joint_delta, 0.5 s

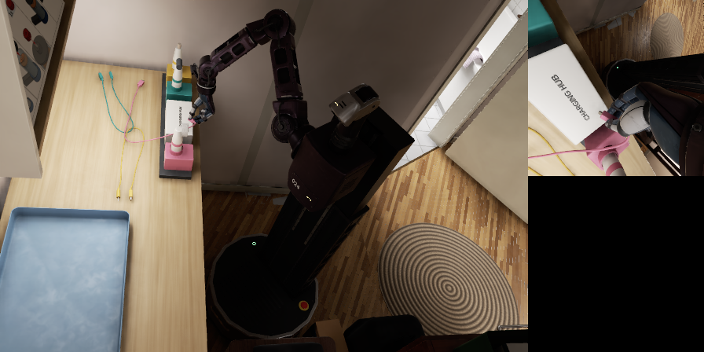R joints 29 135 -76 119 -42 44 -21, 195 -470 134, 67 1 -74, -69 37 -62, 6, tips 13 30 104, 20 49 105, 6 49 105, -9 36 47, -18 35 43. Torso joints 670. Base. Camera 933 377 1290, -54 -35 -77, -75 62 24

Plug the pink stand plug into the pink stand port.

R659532413518465577213494t503518493i498488495m499491495r500500500l500500500 B500500500
